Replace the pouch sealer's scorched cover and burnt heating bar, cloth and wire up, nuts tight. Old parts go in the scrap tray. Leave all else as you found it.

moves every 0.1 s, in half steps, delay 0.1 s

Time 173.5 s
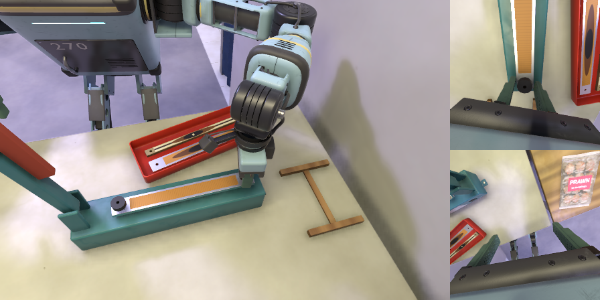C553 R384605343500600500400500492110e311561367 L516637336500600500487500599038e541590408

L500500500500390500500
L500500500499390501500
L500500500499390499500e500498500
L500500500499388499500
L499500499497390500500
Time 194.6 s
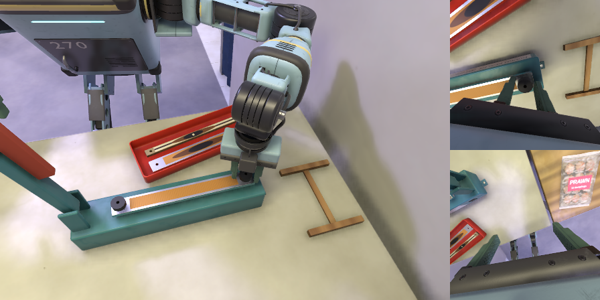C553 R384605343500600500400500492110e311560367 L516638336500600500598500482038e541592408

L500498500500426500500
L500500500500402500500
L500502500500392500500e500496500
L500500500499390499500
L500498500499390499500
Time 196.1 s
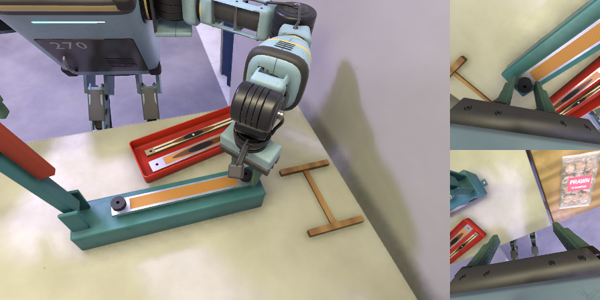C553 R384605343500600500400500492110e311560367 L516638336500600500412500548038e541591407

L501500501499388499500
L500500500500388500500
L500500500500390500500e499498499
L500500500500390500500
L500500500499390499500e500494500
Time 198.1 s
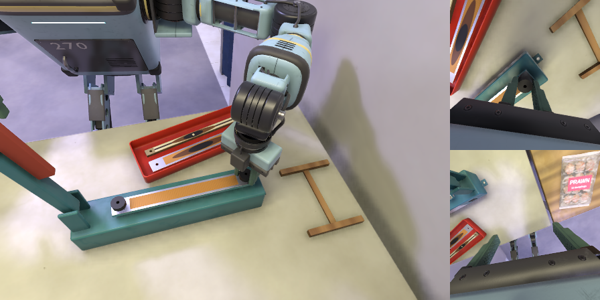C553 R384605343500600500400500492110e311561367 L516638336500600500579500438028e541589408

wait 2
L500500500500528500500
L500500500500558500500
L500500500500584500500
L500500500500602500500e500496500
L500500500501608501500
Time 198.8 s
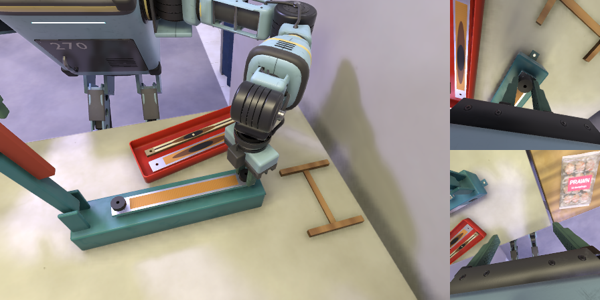C553 R384605343500600500400500492110e311561367 L516638336500600500549500413028e541590408

L500500500501610501500
L500500500501610501500
L500500500503610500500e500498500
L500500500503610500500
L500500500503610500500
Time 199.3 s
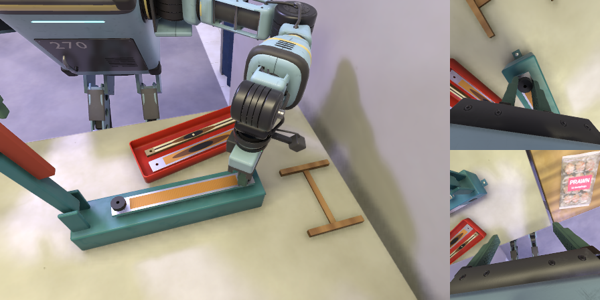C553 R384605343500600500400500492110e311560367 L516638336500600499451499413028e541590408

L500500500503612500500e497498494
L500500500504610499500
L500500500504610499500
L500500500501610499500
L500500500501612499500e500496500
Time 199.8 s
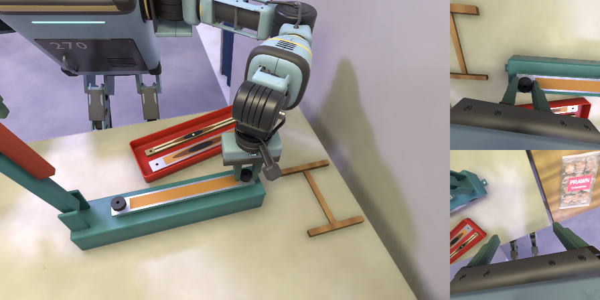C553 R384605343500600500400500492110e311560367 L516638336499600500400499499028e541590408

L500500500501610499500
L500500500501610499500
L500500500501610499500
L500500500501610499500e499498499
L500500500501608499500
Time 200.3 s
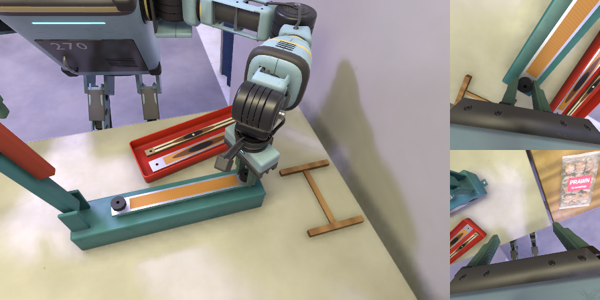C553 R384605343500600500400500492110e311561367 L516638336500600500448500586028e541591408

L500500500501596499500
L500500500501576499500
L499500501503546500500
hold
hold
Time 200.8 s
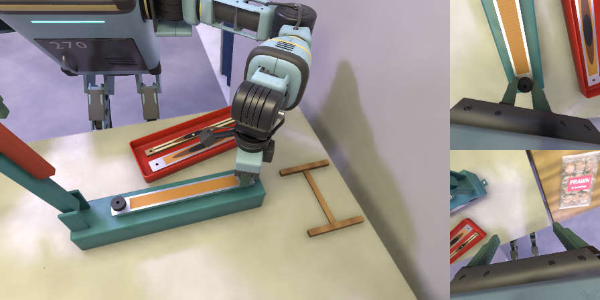C553 R384605343500600500400500492110e311560367 L516638336500600500517500598028e541591408

hold
hold
L500500500500522500500
L500500500500542500500e500494500
L500500500501568499500
L500500500503586500500
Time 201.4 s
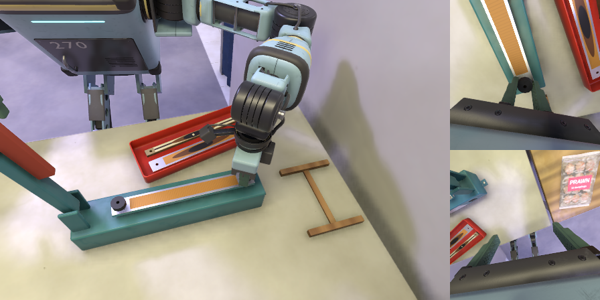C553 R384605343500600500400500492110e311560367 L516638336500600500532500595028e541591408

L500500500501574501500
L500500500500550500500
L500500500500528500500
hold
hold
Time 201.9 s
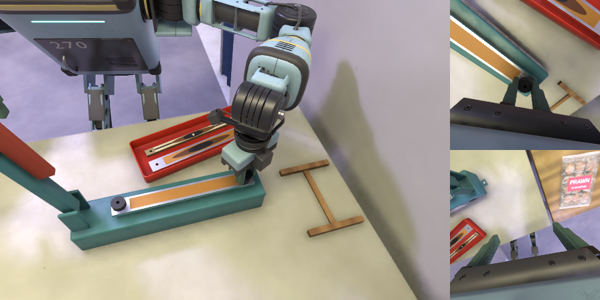C553 R384605343500600500400500492110e311560367 L516638336500600500575500566026e541591408

L499500501500506500520
hold
L500500500
hold
L500498500
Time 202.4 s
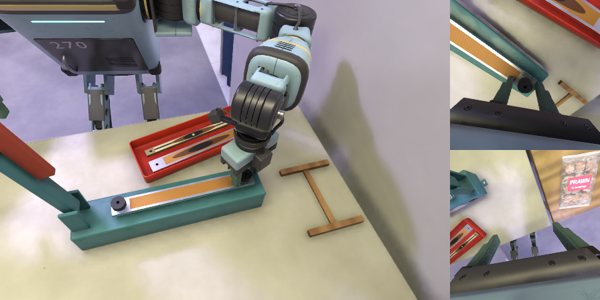C553 R384605343500600500400500492110e311560367 L516638336500600500576500565046e541591408

L500490500
L500476500500500500510
L500452500e497476494
L497432503500500500529
L483424516
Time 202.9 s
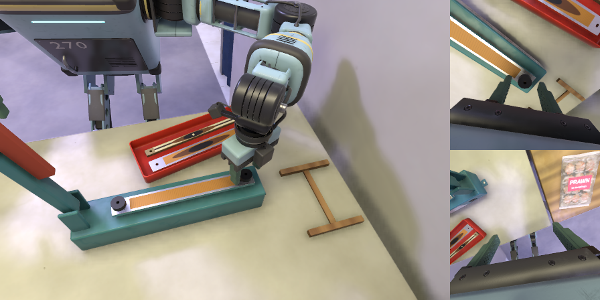C553 R384605343500600500400500492110e311560367 L516632336500600500577500564056e541589407

L465430533500500500516
L455452545
L451476550501500501503
L462490539
L477496522
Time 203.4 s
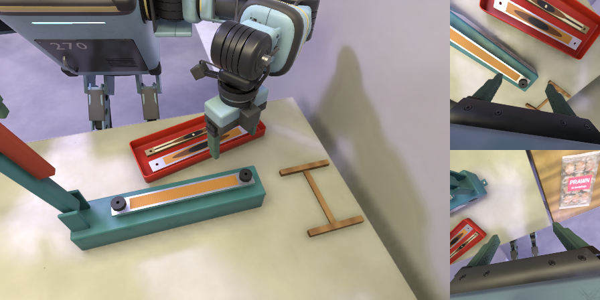C553 R384605343500600500400500492110e311561367 L506617345500600499577500564089e541584410

L490498510
hold
L500500500
hold
hold
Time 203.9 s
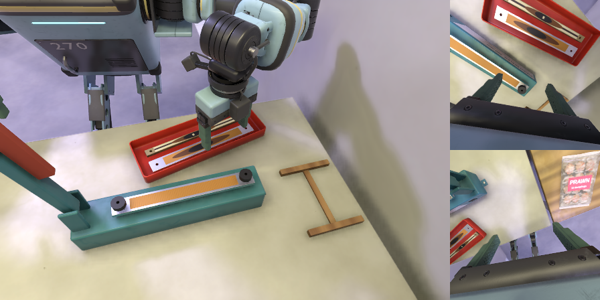C553 R384605343500600500400500492110e311561367 L503617348500600500577500564089e542584411

hold
hold
hold
hold
hold
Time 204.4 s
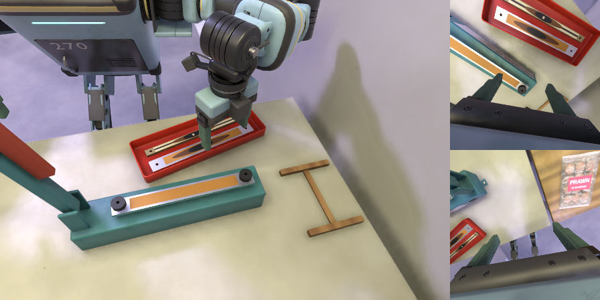C553 R384605343500600500400500492110e311561367 L503617348500600500577500564089e542584411

done
